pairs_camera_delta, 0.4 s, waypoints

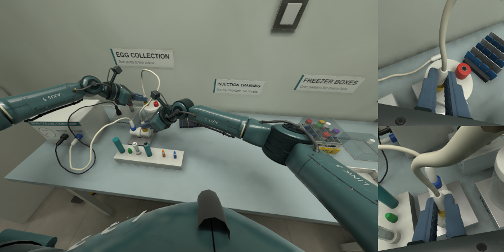R -184 -6 565, -79 25 55, 28 -66 70, 12. L -212 -128 622, 61 3 79, 67 51 -54, 12. Base. Camera 483, 0 -73 -69

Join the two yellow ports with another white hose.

R: position x=-1 y=-3 z=-1 rotation rx=+0.0 ry=-0.3 rz=+0.4 grip=-12 | L: position x=+2 y=-3 z=+0 rotation rx=+0.1 ry=+0.0 rz=-0.2 grip=-12 | base forward=+0 left=+0 turn_left=+0.0
